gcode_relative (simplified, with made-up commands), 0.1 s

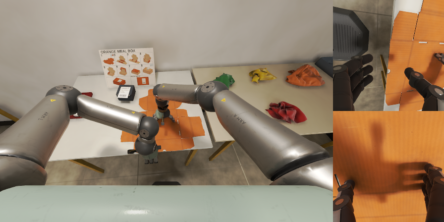R 574 24 22, 0 0 -100, -9 100 0, 126, tips 0 -75 145, 23 74 147, 0 74 147, -23 74 147. L 341 80 105, 21 1 -98, 97 9 21, 60, tips 0 40 145, 23 -38 147, 0 -38 147, -23 -38 147. Base. Head 0 54. Camera 129 1 777, 58 0 -82, 0 -100 0

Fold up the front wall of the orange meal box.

T1 G91 G1 X-0.2 Y0.0 Z-1.3
T2 G91 G1 X0.0 Y0.0 Z0.0 A0.0 B0.0 C0.0 S60.7
